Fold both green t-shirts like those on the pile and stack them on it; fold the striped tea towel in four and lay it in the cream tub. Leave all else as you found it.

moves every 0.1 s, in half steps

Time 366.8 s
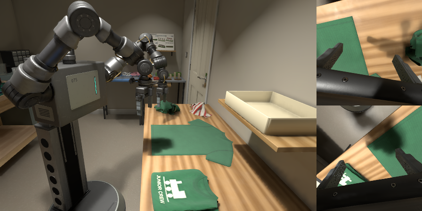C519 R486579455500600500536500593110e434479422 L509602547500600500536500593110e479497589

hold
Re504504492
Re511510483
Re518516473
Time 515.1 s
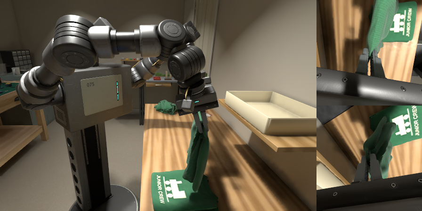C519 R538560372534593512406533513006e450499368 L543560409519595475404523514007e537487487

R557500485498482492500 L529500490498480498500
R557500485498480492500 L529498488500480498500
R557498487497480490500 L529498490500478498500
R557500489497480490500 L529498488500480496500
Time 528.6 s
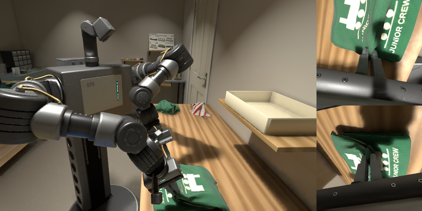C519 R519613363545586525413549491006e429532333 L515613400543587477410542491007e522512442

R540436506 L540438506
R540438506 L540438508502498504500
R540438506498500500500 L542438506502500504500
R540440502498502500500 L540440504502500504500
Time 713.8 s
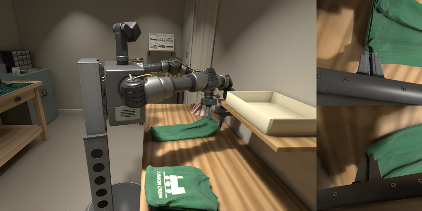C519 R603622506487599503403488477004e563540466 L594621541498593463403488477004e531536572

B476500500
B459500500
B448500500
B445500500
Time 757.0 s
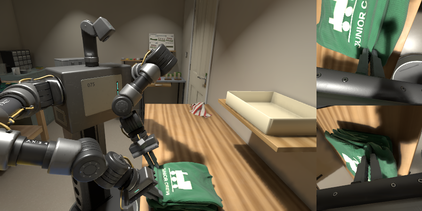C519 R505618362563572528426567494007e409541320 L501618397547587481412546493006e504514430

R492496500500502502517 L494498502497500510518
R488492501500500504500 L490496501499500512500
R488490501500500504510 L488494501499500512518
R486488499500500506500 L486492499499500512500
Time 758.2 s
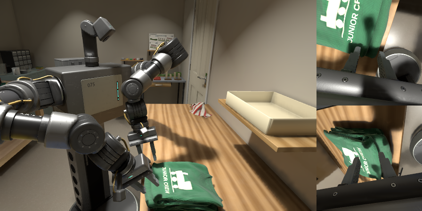C519 R498608362552581527417556494040e407529321 L494610397525595479403524492038e516507440

R496436502499504518500 L498434502500504506500
R496438502499510516500 L502436502500508504500
R500440504499512514500 L508440504500514504500
R502444508499516512500 L514444507500516504500e517460547
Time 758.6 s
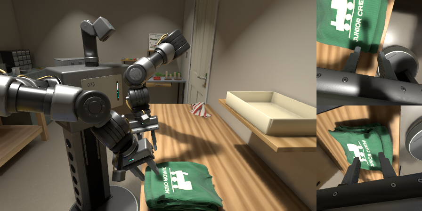C519 R497595362545586523411546499040e410518324 L495596398520595477402521498038e519499447

R501446510501516512500 L517444511500516504500
R501446514501516514500 L521446515500516504500
R501448516501516514500 L525446517500516504500
R503450520499516512500 L531448518500516504500
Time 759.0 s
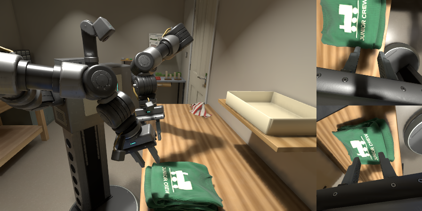C519 R497585365539590519408538509040e413509329 L499586400516596475402518508038e523492457

R503454520499514512500 L533452518502514504500
R501470514500510508500 L523468513502510502500
L510484507
hold
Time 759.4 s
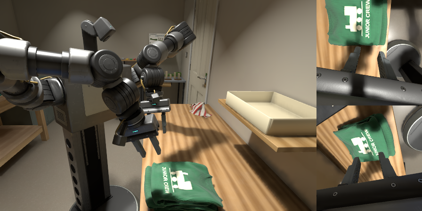C519 R498580367536592517407534514040e415504332 L503581403513596475402517514038e527490465

hold
hold
hold
L502500502
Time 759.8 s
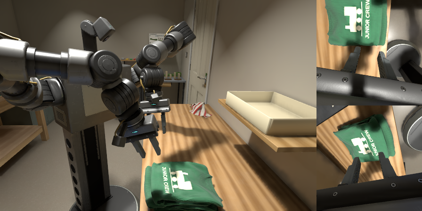C519 R498580367537592517407534514040e415504332 L503581402513596475402517514038e527490465

L504500502
hold
L502500502
hold
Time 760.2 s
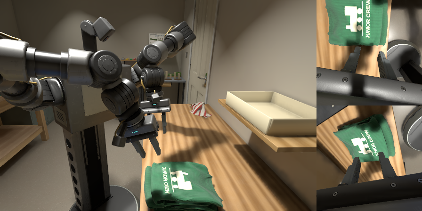C519 R498580367537592517407534514040e415504332 L503581403513596475402517514038e528490465

L500500502
hold
B500500501
B500500504
B500500510
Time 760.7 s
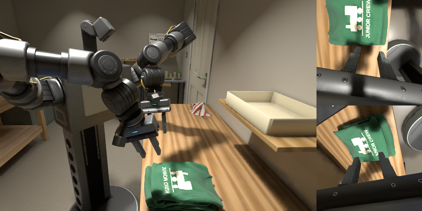C519 R498580367537592517407534514040e416504332 L503581403513596475402517514038e528490466

B500500517
B500500524
R502498502 B500500530
R502498502 B500500535
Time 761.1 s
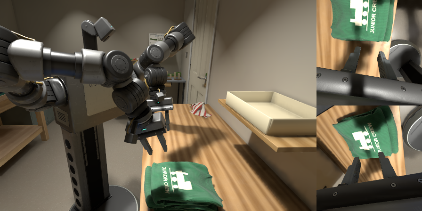C519 R504580373535591519407534508040e424504333 L507581409515596476402517508038e528490473

B500500540
L500500502 B500500545
R500500502 B500500550
B500500555
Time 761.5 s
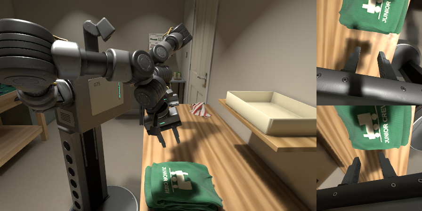C519 R516580385533591524406534497040e442504335 L515581421517596478402517496038e527490487

L502500502 B500500560
R502500502 B500500564
B500500569
B500500574
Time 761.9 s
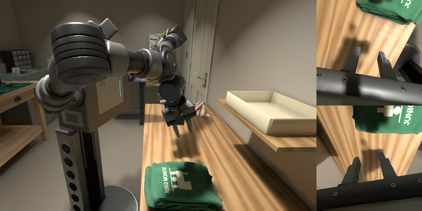C519 R528580402529592528408534482040e466504343 L521581438521596481403517480038e523490508

B500500577
B500500579
B500500582
B500500586
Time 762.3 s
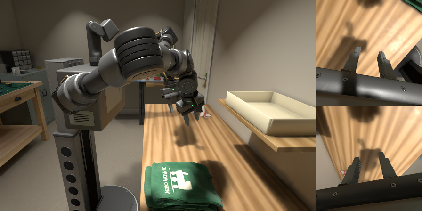C519 R541580430522592534414534462040e493504359 L526581463524596486410517460038e512490532

B500500587
R498500502500498500500 B500500589
R498498502 B500500590
B500500591
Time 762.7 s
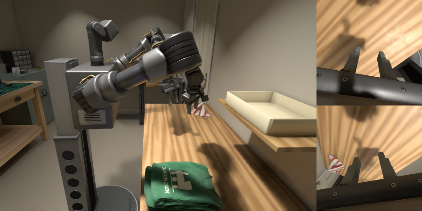C519 R548580467511592539428534439040e519504382 L525581495527596493425517436038e494490555

B500500591
R500500500 B500500593
B500500591
B500500592
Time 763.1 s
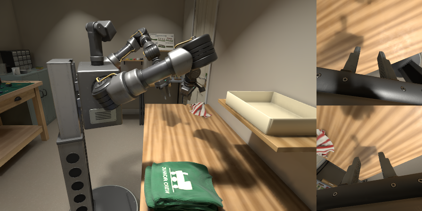C519 R544580502501592540446534423040e539504413 L515581523528596501444517419038e470490573

B500500590
L498498500 B500500589
B500500585
B500500584
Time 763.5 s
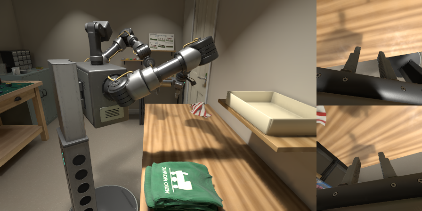C519 R533580534491592539467534412040e549504447 L499581547527596508466517408038e443490584

B500500581
B500500577
B500500574
L500500498 B500500571
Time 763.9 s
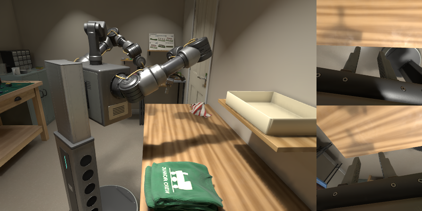C519 R516580560482592536488534407040e552504477 L480581564525596513487517402038e417490588

B500500567
R500500498 B500500562
B500500557
B500500552
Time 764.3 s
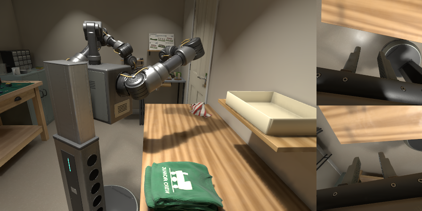C519 R498580577476592532505534406040e549504503 L462581575522596517505517402038e396490587

B500500547
R502498498500502500500 L502500498 B500500543
B500500536
B500500531
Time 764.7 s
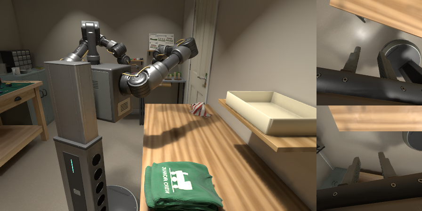C519 R485580586472592529516534407040e544504519 L449581580519596520517517403038e382490584

B500500524
B500500519
B500500512
R502500498 L502500500 B500500507
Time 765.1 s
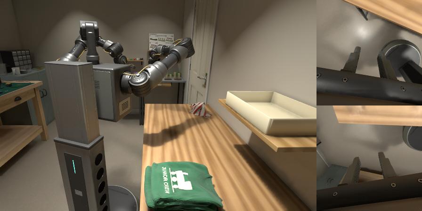C519 R478580590471592528521534408040e541504526 L443581582518596521523517404038e376490582

B503500502
B513500500
B526500499
L502502506 B538500500
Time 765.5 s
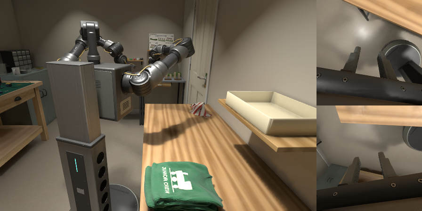C519 R479579592471591528521535409040e542504531 L444580584518596522523517404038e377490587

B549500500
B559500500
B565500500
B568500500
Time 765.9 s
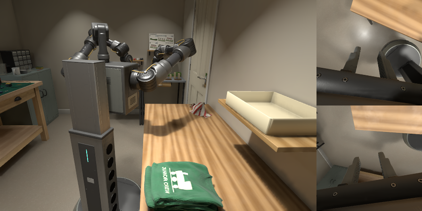C519 R485579613471592528521534409040e549504553 L450581605518596521523517404038e384490608

B569500500
B567500500
B562500500
B553500500
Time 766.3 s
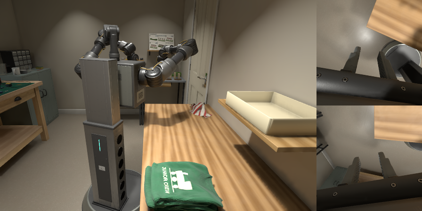C519 R494580640471592527521534408040e558504579 L459581632518596521523517404038e392490634

B544500500
B533500500
B521500500
B508500499
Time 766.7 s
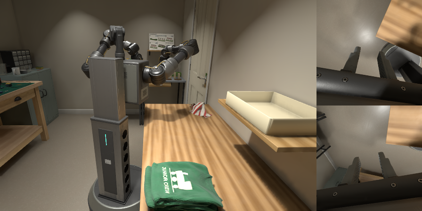C519 R500580657471592527521534408040e562504593 L464581649518596521523517404038e397490648

B501500493
B499500481
L500498496 B499500467
R506502500 B500500454
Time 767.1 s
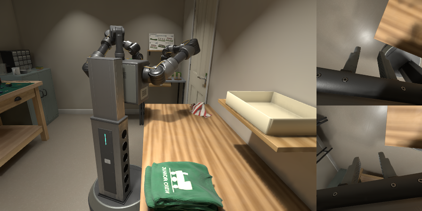C519 R504579653472592529517534408040e565504587 L469581646519596520519517403038e402490649

L506502500 B500500444
L504500498 B500500434
R500498496 B500500428
B500500423
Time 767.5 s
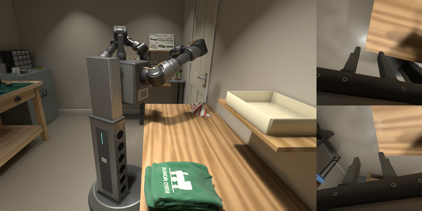C519 R525580639478592533500534406040e571504562 L489581638522596517501517401038e423490653

B500500420
Re498494498 B500500417
B500500417
R500500498 L500500498 B500500422
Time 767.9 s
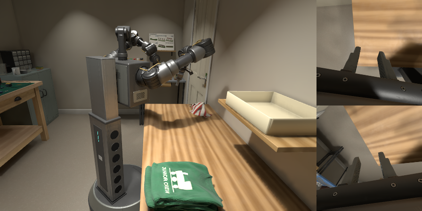C519 R546580615486592538479534409040e573503530 L510581623526596511478517404038e450490652

B500500427
B500500433
B500500441
B500500452
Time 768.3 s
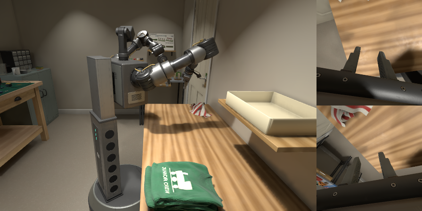C519 R557580594493592540463534414040e569503503 L524581608527596507462517409038e472490647

R498498502 B500500464
L498498504 B500500477
R498498504 B500500490
R498500506 L498500506
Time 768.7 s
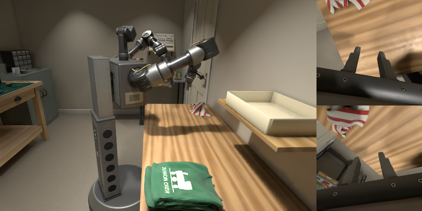C519 R562580582496591540455534418040e566503493 L530581599528596504454517413038e479490644

hold
hold
hold
hold
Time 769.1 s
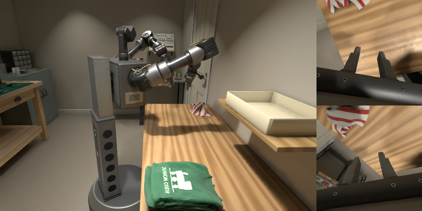C519 R561580583496592540455534417040e566503494 L530581600528596504454517413038e479490645

R502512496496496496500 L517512525496498500500
R504522492490494493500 L531526550490496499500
R508532492486492491500 L544536569488494501500
R508534496486492491500 L548538569486494501500
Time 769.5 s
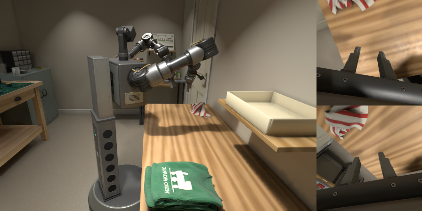C519 R562583582498593536459532415040e566503496 L535585607527596500455513411038e479495651

R508534494487490489500 L549538563488492501500
R506532492487490489500 L549538557488492499500
R506532494487492489500 L551538553488494499500
R506534496486492491500 L553540553488494499500
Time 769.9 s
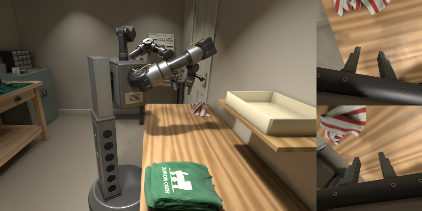C519 R564588581502596529465527410040e565504502 L543591617527596494459506409038e479505659

R508534498486488491500 L557542551490494499500e515542513
R508534498488482491500 L559544547494494500500
R506534500491476489500 L566544544496494500500
R504534502491472489500 L570546544498494500500
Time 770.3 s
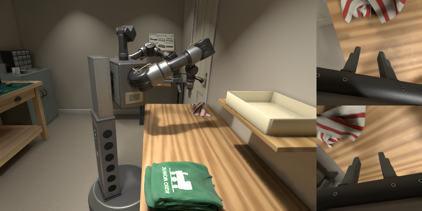C519 R565595581505598521475522406040e565505509 L553599627527596489462500407038e483513661

R506534508491470489500 L576548546500494500500
R505534512490470491500e494508536 L576550546500494498500
R505536514492468492500e492508538 L574550540500494498500
R503534514492468492500 L568548534502494498500
